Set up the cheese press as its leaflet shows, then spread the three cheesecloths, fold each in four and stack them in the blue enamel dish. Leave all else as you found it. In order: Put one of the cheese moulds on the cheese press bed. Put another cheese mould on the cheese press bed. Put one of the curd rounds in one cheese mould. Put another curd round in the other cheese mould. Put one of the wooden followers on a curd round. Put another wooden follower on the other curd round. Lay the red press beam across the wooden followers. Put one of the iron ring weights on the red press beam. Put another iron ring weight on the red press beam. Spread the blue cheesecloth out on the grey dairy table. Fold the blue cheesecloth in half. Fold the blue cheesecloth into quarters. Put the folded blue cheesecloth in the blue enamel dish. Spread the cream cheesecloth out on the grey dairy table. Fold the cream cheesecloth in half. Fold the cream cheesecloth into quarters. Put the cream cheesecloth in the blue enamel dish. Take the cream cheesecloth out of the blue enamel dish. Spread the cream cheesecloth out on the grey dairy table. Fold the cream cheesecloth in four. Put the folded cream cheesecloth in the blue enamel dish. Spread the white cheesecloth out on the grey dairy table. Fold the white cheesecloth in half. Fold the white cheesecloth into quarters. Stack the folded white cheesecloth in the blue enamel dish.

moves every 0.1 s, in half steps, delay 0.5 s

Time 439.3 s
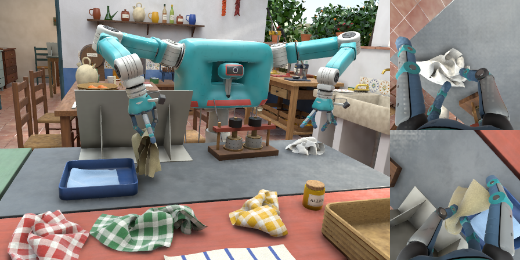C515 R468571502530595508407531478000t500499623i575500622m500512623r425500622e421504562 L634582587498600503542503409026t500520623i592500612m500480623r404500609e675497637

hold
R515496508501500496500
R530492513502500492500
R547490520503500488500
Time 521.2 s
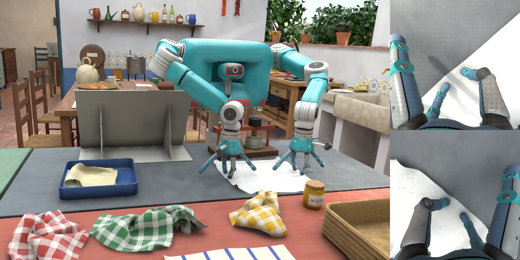C515 R533608514500600499477501597026t500481623i596500608m500520623r404500608e476521543 L597608529500600499524500403028t500520623i597500608m500479623r404500608e626529591

Rt500504500m500496500 Lt500496500m500504500
Rt500504501m500496501 Lt500496500m500504500
Rt500503501m500497501 Lt500496500m500504500
Rt500503501m500496501 Lt500496501m500504501
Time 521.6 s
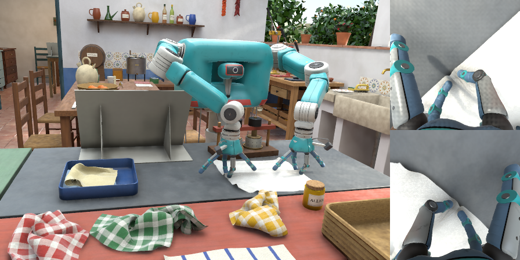C515 R533608514500600500477500597014t500487623i596500608m500515623r404500608e476521543 L597608529500600499524499403015t500513623i597500608m500485623r404500608e626529591

Rt500504500m500496500 Lt500496501m500504501
Rt500504500m500496500 Lt500496500m500504500
Rm500495500 Lt500495500m500505500
Rt500506496m500491495 Lt500496499m500507500
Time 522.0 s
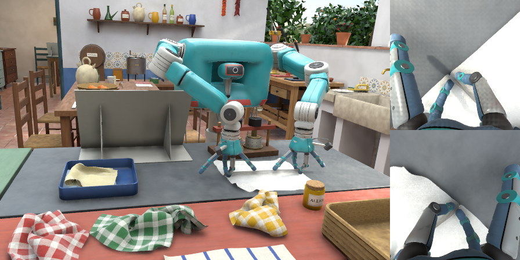C515 R533608514500600500477500597003t500493623i596500608m500510623r404500608e476521543 L597608529500600499524499403005t500508623i597500608m500489623r404500608e626529591

Rt500518488i496500503m500475482r504500503 Lt500492495i499500501m500511494r501500501
Rt500528477i495500504m500463465r505500504 Lt500479485i495500504m500528479r504500503
Rt500531474i495500504m500461460r505500504 Lt500468474m500539462r505500504
Ri495500504m500461461r505500504 Lt500467472i495500504m500541458r505500504
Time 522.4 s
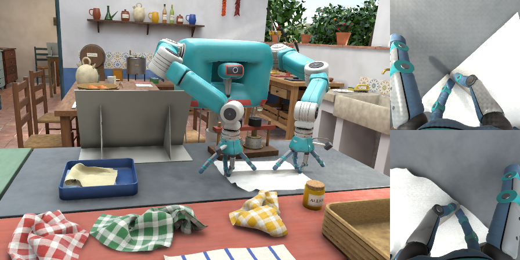C515 R533608514500600500477500597000t500495624i596500608m500508624r404500608e476521543 L597608529500600499524499403000t500505624i597500608m500491624r404500608e626529591

Rt500529475i495500504r505500504 Li495500504r505500504
Ri494500504r505500504 Li495500504r505500504
Ri494500504r506500504 L500504502502500499500i494500504r506500504
Ri494500504r506500504 Li494500504r506500504
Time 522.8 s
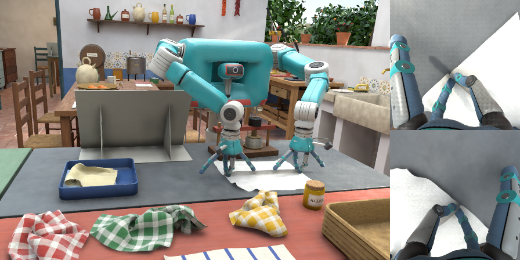C515 R533608514500600500477500597000t500496623i592500611m500508623r408500612e476521543 L597608529500600499524499403000t500505624i593500611m500492624r407500611e626529591

Ri494500503r506500504 Li494500504r506500504
Ri494500503r506500503 Li494500503r506500503
Ri494500503r505500503 Li494500503r506500503
R498498500 L500496502i495500503r506500503
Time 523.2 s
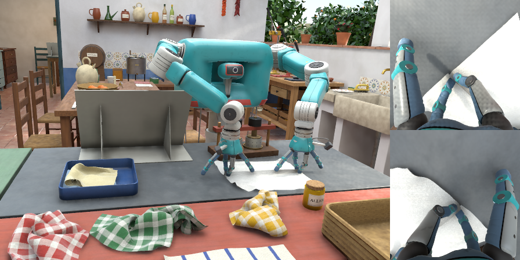C515 R534608514500600500477500597000t500497623i586500616m500507623r413500616e476521543 L597608529500600500524500403000t500505624i588500615m500492624r412500615e626529590

R498490500i496500502r504500502 L498488501i495500502r505500502
R498478500r502500501 L498476500i496500502r504500502
R500468498 L496468499498500501500
R501464496r501500500e498476500 L497464497
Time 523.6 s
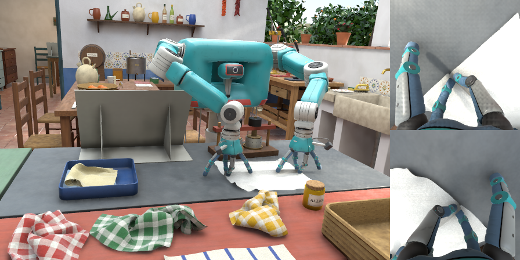C515 R534608514500600500477500597000t500497623i579500620m500507623r420500620e476521543 L597608529500600500524500403000t500505624i580500619m500492624r420500619e625529590

R499466494e502476499 L499466496496500499500
R498470493r501500500 L499470496
R499472496r501500500 L499472496498500500500
R500478498 L499476498498500500500
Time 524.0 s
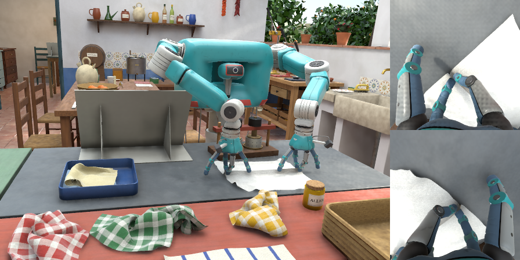C515 R533605514500600500477500597000t500497622i576500621m500506623r422500621e475519542 L597604528500600500524500403000t500505624i576500622m500492624r424500622e627527590

R500482500 L498482500
L500490500
hold
hold
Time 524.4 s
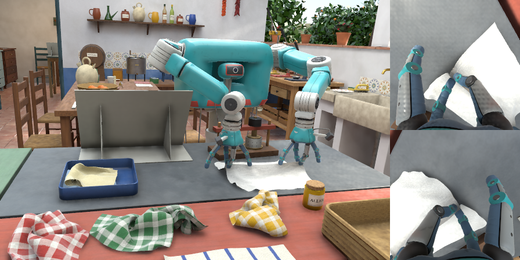C515 R533598512500600500477500597000t500497622i576500621m500506623r424500621e475514542 L597598527500600498524498403000t500505624i575500622m500492624r425500622e628523590

hold
R499488498 L499488498498500501500
R500478492498500500500 L499478494496500501500
R501468488 L500468490494500499500
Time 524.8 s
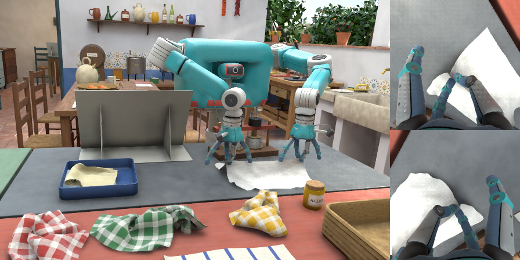C515 R533596512500600500477500597000t500497622i576500621m500506623r425500622e474513542 L597596527500600497523497403000t500505624i575500622m500492624r425500622e628522590

R499464487498500500500 L499464487494500499500
R499460485496500499500 L499460487494500501500
R502458484 L501458486494500501500
R501458486496500499500 L501458486494500499500
R499460485 L501460488494500499500
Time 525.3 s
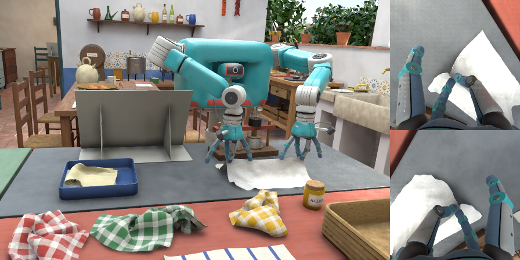C515 R533593510500600500477500597000t500497622i576500621m500506623r425500622e474511542 L597593525500600495523495403000t500505624i575500622m500492624r425500622e628520590

R499460485496500499500 L499460487494500501500
R499460485 L499460485494500501500
R501458486496500499500 L499460485494500499500
R499460485 L499458485494500499500
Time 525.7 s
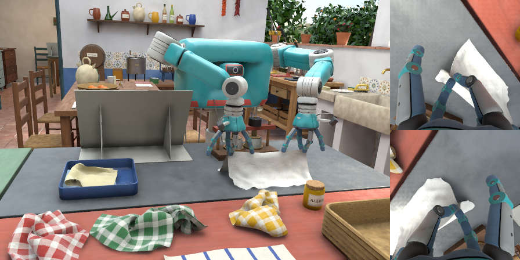C515 R534585507501600497477503597000t500497622i576500621m500506623r425500622e474507543 L597584522501600490523490403000t500505624i575500622m500492624r425500622e629515590

R499460485498500500500t500527476 L499460487494500501500
R501460486496500499500 L501460488494500501500
R501462486 L501462488494500499500
R499466487 L500466490494500499500m500541459
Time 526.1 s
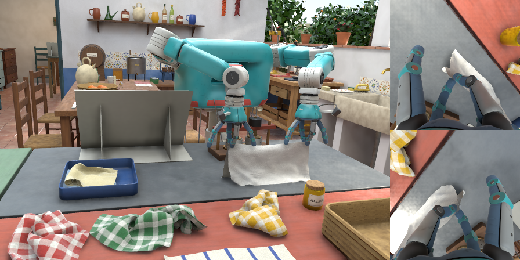C515 R534577503502600495477505597000t500497622i576500621m500506623r425500622e473503543 L597576518501599486523486404000t500505624i575500622m500492624r425500622e628511590

R500474492498498500500 L498472491
R501480496 L501480494
R499488498 L500488498498498500500
hold
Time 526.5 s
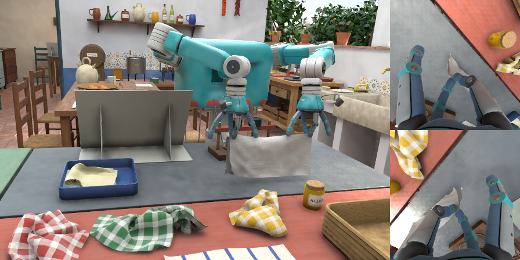C515 R534569500502600493477508597000t500497622i576500621m500506623r424500622e474500543 L597568515501598482523482404000t500505624i575500622m500492624r425500622e627507590

Rt500526478m500461460
L500498502
R500498502t500526477
hold
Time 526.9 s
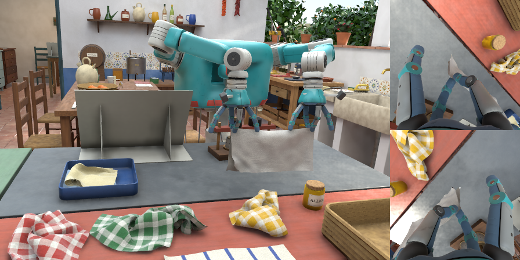C515 R534565498502600492476508597000t500499621i576500622m500507624r424500621e474499544 L597564513501598480524480405000t500505624i575500622m500492624r425500622e627506590

hold
hold
hold
hold
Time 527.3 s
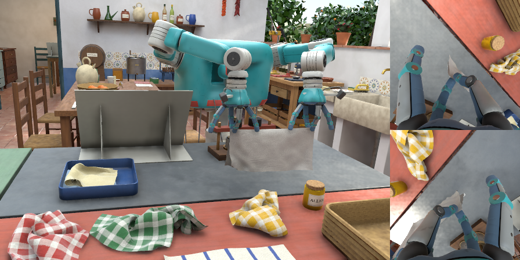C515 R534565498502600492477508597000t500498622i576500622m500508624r424500621e474499544 L597564513502598479524479405000t500505624i575500622m500492624r425500622e627506590

hold
hold
hold
hold
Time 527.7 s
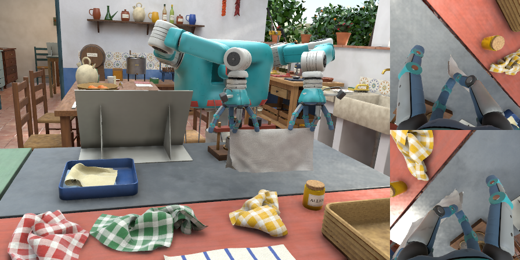C515 R534565498502600492477508597000t500498622i576500622m500508624r424500621e474499544 L597565513502598479524479405000t500505624i575500622m500492624r425500622e627506590

hold
hold
hold
hold
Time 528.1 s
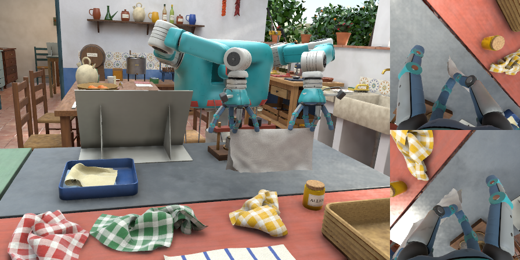C515 R534565498502600492477508597000t500498622i576500622m500507624r424500621e474499544 L597565513502598479524479405000t500505624i575500622m500492624r425500622e627506590

hold
hold
hold
hold
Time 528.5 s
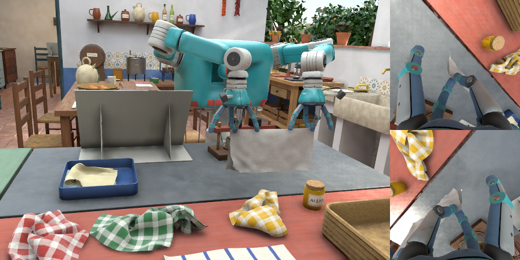C515 R534565498502600492476508597000t500498622i576500622m500507624r424500621e474499544 L597565513502598479524479405000t500505624i575500622m500492624r425500622e627506590

hold
hold
Rt500528476m500461461
hold
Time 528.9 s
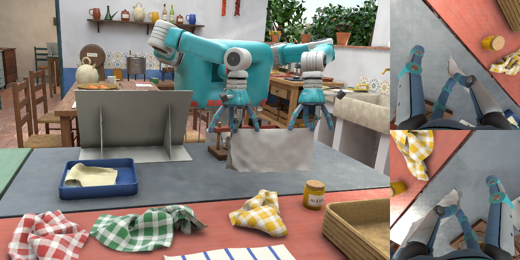C515 R534565498502600492476508597000t500499622i576500622m500507624r424500621e474499544 L597565513502598479524479405000t500505624i575500622m500492624r425500622e627506590

hold
R500498502500502500500
hold
hold
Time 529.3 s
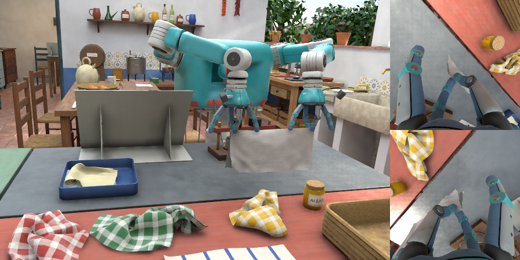C515 R534565498502600492476508597000t500497623i576500622m500507623r424500621e474499544 L597565513502598479524479405000t500505624i575500622m500492624r425500622e627506590

hold
hold
hold
hold
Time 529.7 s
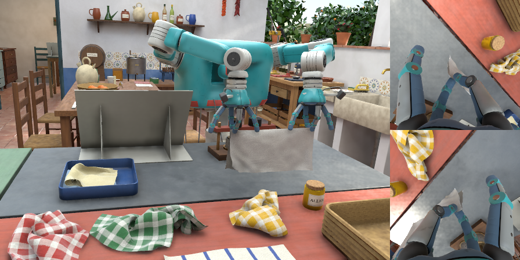C515 R534565498502600492477509597000t500497623i576500622m500507623r424500621e474499544 L597565513502598479524479405000t500505624i575500622m500492624r425500622e627506590

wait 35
R497494514 L497496514502500500500
R494494525502502500500 L494494525504500501500
R489492536504502501500 L491490537506500501500
R487490546506500501500 L489490545508500500500
R488490549506500501500 L489490547508500500500
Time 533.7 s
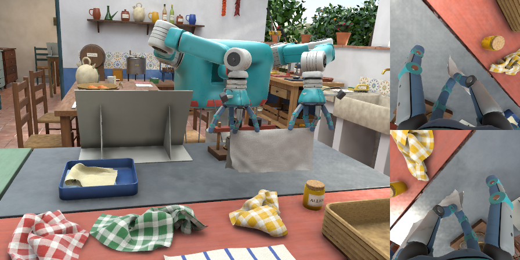C515 R534565498502600492477509597000t500497623i576500622m500507623r424500621e474499544 L597565513502598479524479405000t500505624i575500622m500492624r425500622e627506590

R490490549506500501500 L486492548508500500500
R488490549506500501500 L488492549510500502500
R488492550506500501500 L488492549510500502500e516482510
R488494550506502501500 L488492549510500500500
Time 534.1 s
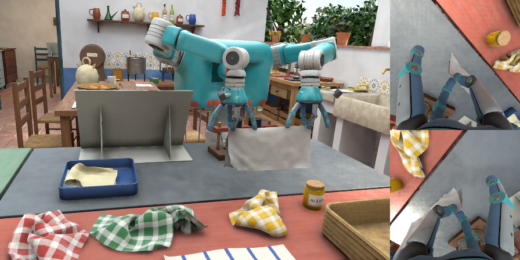C515 R532564505501600494477506597000t500497623i576500622m500507623r424500621e470496544 L596564520501599484524484404000t500505624i575500622m500492624r425500622e631503591

R488494550506502501500t500530474 L486492548510500500500
R488494549504500499500 L486494548
R488496549e480484507 L488498549504500501500
R488500550 L488500549504500501500
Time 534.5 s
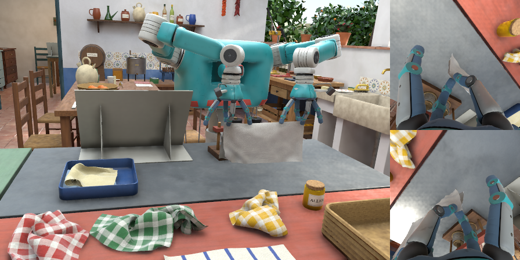C515 R530563515500600497476503597000t500495624i576500622m500506623r424500621e465493545 L593563530500600490524490403000t500505624i575500622m500492624r425500622e635500594

R488500550 L488502550504500501500
R488502549 L488502549504500501500
R488502549 L487502546504500499500
R489502547 L487502544504500499500
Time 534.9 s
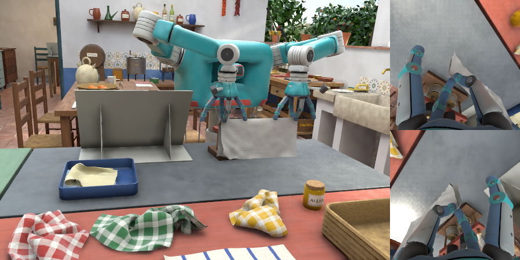C515 R527562526500600500477500597000t500495624i576500622m500506623r424500621e460491547 L590562541500600495524495403000t500505624i575500622m500492624r425500622e639497596

R490502541 L490502541504500501500
R492500531 L492502531
R494500523 L494500523502500500500
hold
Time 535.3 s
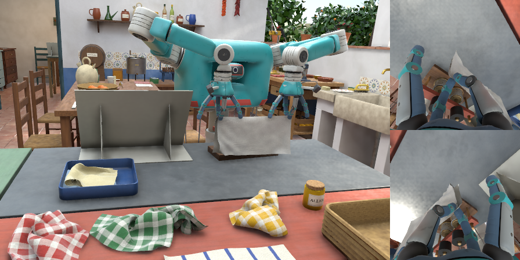C515 R525563536500600500477500597000t500495624i576500622m500506623r424500621e456489548 L588563551500600498524498403000t500505624i575500622m500492624r425500622e642496598

hold
L500498502
R500498502
hold
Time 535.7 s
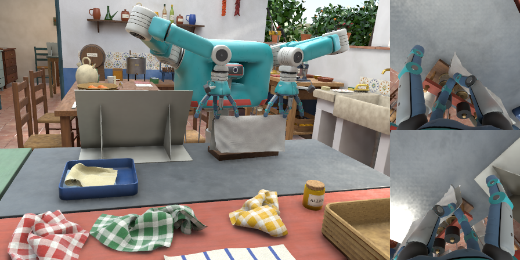C515 R523564543500600500477500597000t500495624i576500622m500506623r424500621e454488549 L586564558500600500524500403000t500505624i575500622m500492624r425500622e644496600

hold
hold
hold
hold
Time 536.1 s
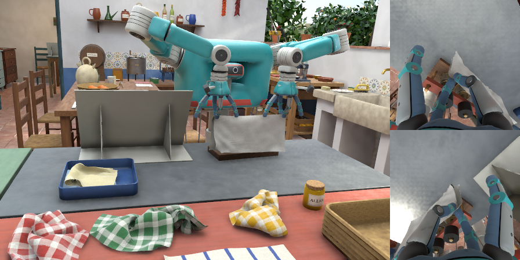C515 R523564543500600500477500597000t500495624i576500622m500506623r424500621e454488549 L586564558500600500524500403000t500505624i575500622m500492624r425500622e644496600

hold
hold
hold
hold
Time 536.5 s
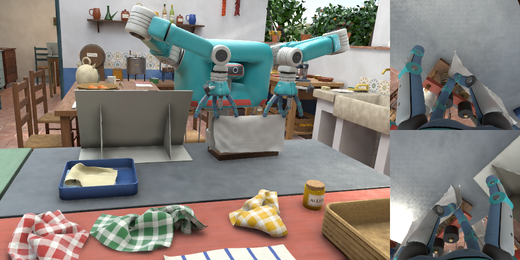C515 R523564543500600500477500597000t500495624i576500622m500506623r424500621e454488549 L586564558500600500524500403000t500505624i575500622m500492624r425500622e644496600

hold
hold
hold
R500508500 L500508500
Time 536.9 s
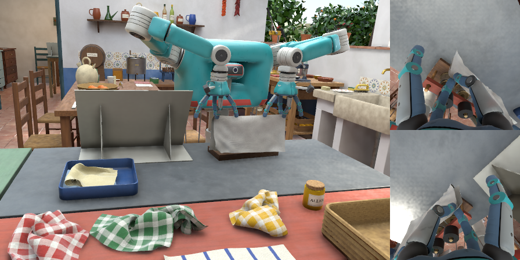C515 R523564543500600500477500597000t500495624i576500622m500506623r424500621e454488549 L586564558500600500524500403000t500505624i575500622m500492624r425500622e644496600

R501520496 L501520496
R502530490 L503530488
R504536484 L504536483
R505538479 L505538479
R506536475 L506536477
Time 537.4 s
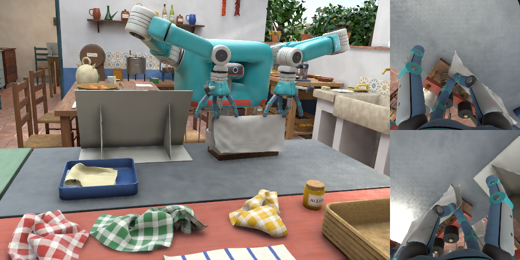C515 R523564543500600500477500597000t500495624i576500622m500506623r424500621e454489548 L586564558500600500524500403000t500505624i575500622m500492624r425500622e644496599

R507532471 L507532473
R506532468 L508532469
R506532468 L508530469
R507530471 L509530471
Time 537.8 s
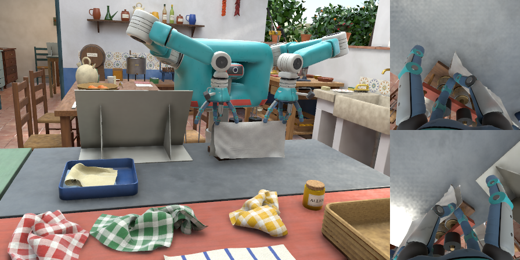C515 R524572540500600500477500597000t500495624i576500622m500506623r424500621e456493547 L587572555500600500524501403000t500505624i575500622m500492624r425500622e643501597

R509530471 L509530471
R508530469e524520494 L507532471498500500500
R508532469 L508532469
R508530469 L508532469498500500500
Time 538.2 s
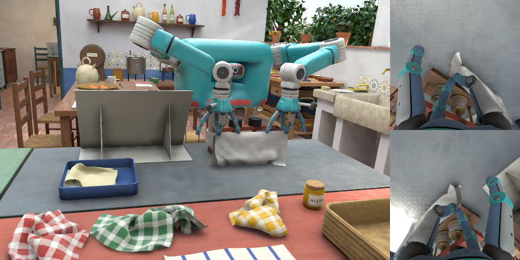C515 R525580534500600501477499597000t500495624i576500622m500506623r424500621e460499545 L589579549500600500524501403000t500505624i575500622m500492624r425500622e640507595

R507532471 L507532471496500499500
R507530471 L507530471
R507532471 L507530471
R508532469 L507530471498500500500
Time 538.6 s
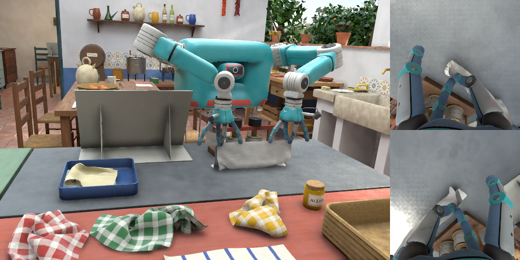C515 R527587526500600501477499597000t500495624i576500622m500506623r424500621e464504543 L590587542500600500524500403000t500505624i575500622m500492624r425500622e636513593

R506530468 L507530471496500499500
R508528469 L508530469496500499500
R508528467 L508526467494500499500
R509526465 L508524467494500501500
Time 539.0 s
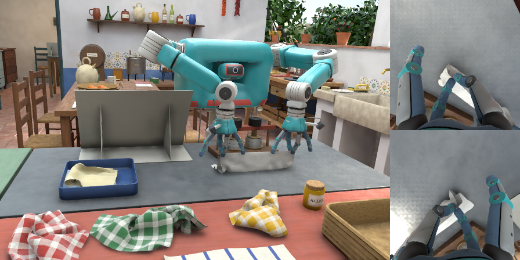C515 R529594520500600501477499597000t500495624i576500622m500506623r424500621e468510542 L592594535500600498524499403000t500505624i575500622m500492624r425500622e631519591

R508520467 L510520467494500501500
R508514469 L508516469494500499500
R506510477 L506512477
R504508484 L504506484496500499500
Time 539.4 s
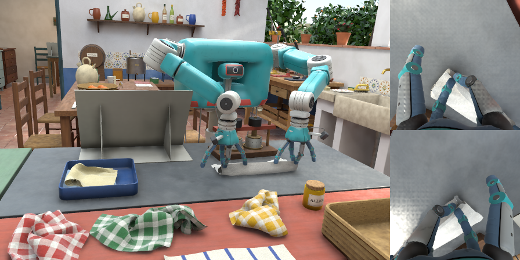C515 R530602513500600501477499597000t500495624i576500622m500506623r424500621e473517542 L594601527500600497524497403000t500505624i575500622m500492624r425500622e625525590

R502502492 L502502492
R500498498498500501500m500463462
hold
hold
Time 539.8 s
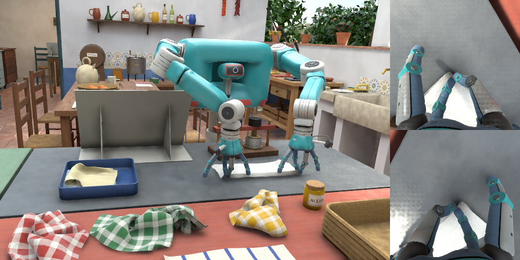C515 R532606505500600501477499597000t500495624i576500622m500506623r424500621e479523543 L595606520500600493523493403000t500505624i575500622m500492624r425500622e618530589

hold
Rm500463463 Lt500468473
Rt500521483i505500498m500472476r495500498 Lt500477482i505500497m500532473r494500497
Rt500502494i514500492m500494493r489500494 Lt500498494i513500493m500509491r488500494
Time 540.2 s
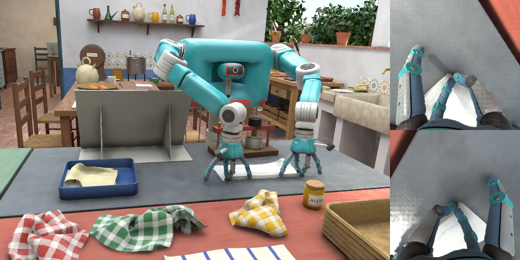C515 R533607503500600500477500597000t500495624i576500622m500506623r424500621e480523543 L596607518501600491524491403000t500505624i575500622m500492624r425500622e617531589

Rt500487499i516500491m500512500r485500491 Lt500513499i516500491m500490499r482500489
Rt500485500i514500491m500516502 Lt500516499i514500491m500486499
Rt500485501i510500492m500518503r490500493 Lt500516501i509500493m500483502r490500492
R500498502t500494501m500509502r493500495 Lt500507500i506500495m500491501r494500495
Rr495500496 Lt500501500m500497501
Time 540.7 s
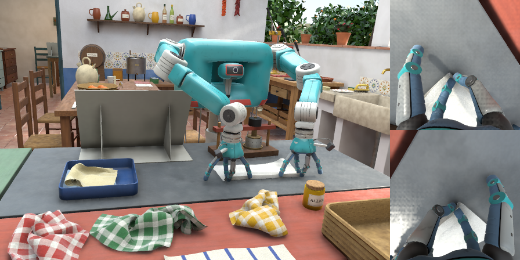C515 R533607503500600500477500597000t500493623i580500620m500505622r420500620e480523543 L596607518501600491524491403000t500506624i580500620m500493623r420500620e617531589

Ri503500497r497500497
Rt500501500m500499500 Li501500499
Rr499500499
hold
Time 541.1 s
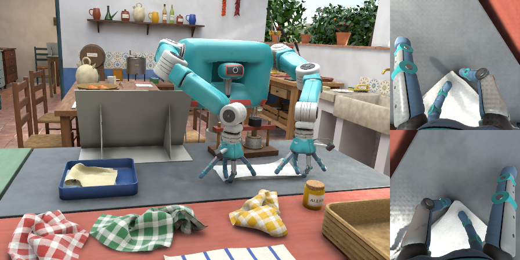C515 R533607503500600500477500597029t500478623i594500611m500521623r407500611e480523543 L596607518501600491524491403029t500522623i594500611m500479623r406500610e617531589

hold
R500488502 L500488502
R500478502 L501478504502500500500
R497468503 L502466507
R497462505 L502460509
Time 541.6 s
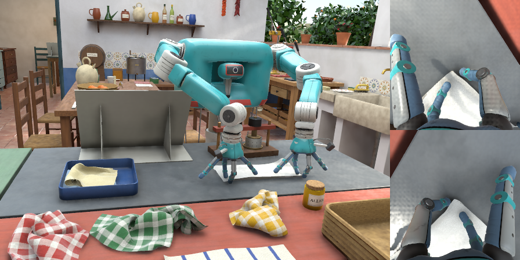C515 R533607503500600500477500597027t500479623i593500611m500520623r404500608e480523543 L596607518501600491524491403028t500521623i596500609m500479623r403500608e617531589

R497462512 L503462513502500500500
R497466520 L503466519
R495476528 L505476528502500500500
R496486534 L506484534504500501500
R497492538 L507490539504500501500
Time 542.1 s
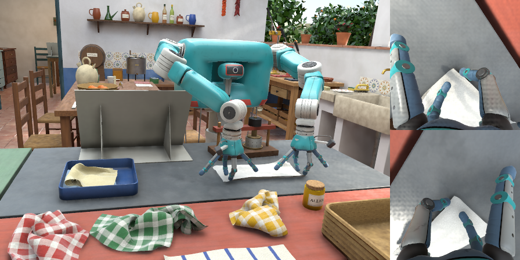C515 R532603504500600500477500597027t500480623i593500611m500520623r404500608e478520543 L596602519500600492524492403028t500521623i596500608m500479623r404500608e620527589

R498496541 L507490539504500501500
R498496541 L507492539504500499500
R496496540 L505492538504500499500
R497494538 L505492540504500501500
